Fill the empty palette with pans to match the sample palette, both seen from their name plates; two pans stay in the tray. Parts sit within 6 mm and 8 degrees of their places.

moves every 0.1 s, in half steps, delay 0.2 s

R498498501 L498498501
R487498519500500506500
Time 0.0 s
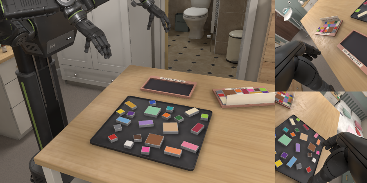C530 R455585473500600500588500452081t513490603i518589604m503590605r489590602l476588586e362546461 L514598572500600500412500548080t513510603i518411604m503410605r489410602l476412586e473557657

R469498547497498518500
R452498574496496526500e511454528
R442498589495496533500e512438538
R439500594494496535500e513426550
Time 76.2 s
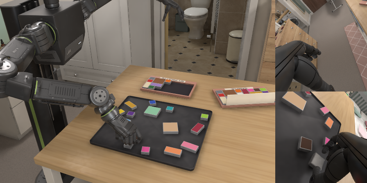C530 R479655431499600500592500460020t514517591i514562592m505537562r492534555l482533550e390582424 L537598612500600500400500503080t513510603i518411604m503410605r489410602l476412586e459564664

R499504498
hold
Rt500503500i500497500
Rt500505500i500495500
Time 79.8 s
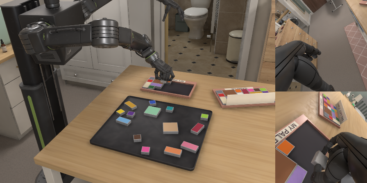C530 R520646531499600500592500460013t514521590i514557592m505538553r491536547l482535543e464571479 L538598612500600501400500503080t513510603i518411604m503410605r489410602l476412586e459564664

hold
hold
hold
hold
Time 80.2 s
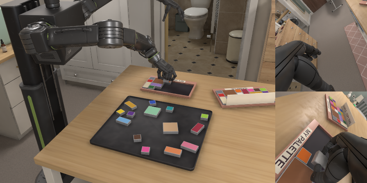C530 R522650535500600500592500460013t515521590i514557592m505538553r491536547l482535543e466574484 L537598612500600501400500503080t513510603i518411604m503410605r489410602l476412586e459564664

hold
hold
R497498497
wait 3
R497508499500502500500
R497518499
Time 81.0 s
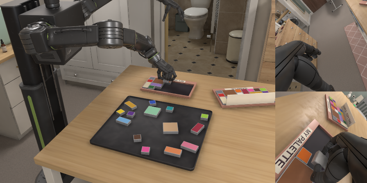C530 R522650535500600500592500460013t515521590i514557592m505538553r491536547l482535543e466574484 L537598612500600500400500503080t513510603i518411604m503410605r489410602l476412586e459564664

R497522499
R497520499
R495514504
R494508506
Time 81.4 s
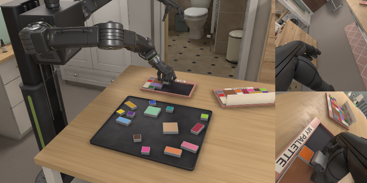C530 R522653535500600500591500459013t515521590i514557592m505538553r491536547l482535543e466576485 L538598612500600500400500503080t513510603i518411604m503410605r489410602l476412586e459564664

R494504506
R495502504t500504499i501494498
Rt500501500i500498499
Rt500499500i500501500
